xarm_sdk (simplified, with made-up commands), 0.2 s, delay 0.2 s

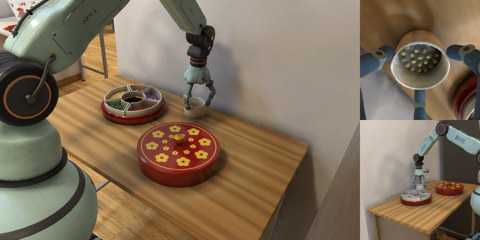R 556 -43 57, 0 1 -100, -49 87 1, 79, tips 0 -47 146, 41 24 147, -42 24 147. Base. Camera -227 -514 556, 69 48 -54, 58 -81 3
arm.set_servo_cartesian([556.3, -43.3, 57.5, 179.6, 0.0, -150.5])
arm.set_gripper_position(470)
arm.move_thumb(0.0, -46.5, 146.5)
arm.move_index(41.2, 23.7, 146.8)
arm.move_middle(-41.6, 23.8, 146.8)
base.move(0.0, 0.0, 0.0)

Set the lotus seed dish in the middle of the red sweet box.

arm.set_servo_cartesian([554.4, -39.0, 66.3, 179.6, 0.0, -150.5])
arm.set_gripper_position(353)
arm.move_thumb(0.0, -35.0, 144.5)
arm.move_index(27.1, 15.6, 144.1)
arm.move_middle(-27.5, 15.9, 144.1)
base.move(-0.1, 0.2, 0.0)
